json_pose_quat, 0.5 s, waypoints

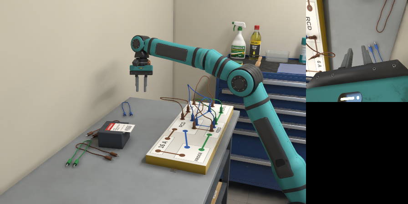R 729 -483 162, 3 23 -97, 99 -11 1, 27. Base. Camera 721 1123 703, -3 -93 -35, -100 4 -1
{"arm": {"position": [0.729, -0.483, 0.162], "rotation": [0.076, -0.740, -0.662, -0.088], "gripper": 0.027}, "base": [0.000, 0.000, 0.000]}

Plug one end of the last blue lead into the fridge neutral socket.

{"arm": {"position": [0.787, -0.548, 0.067], "rotation": [0.167, -0.708, -0.661, -0.183]}}
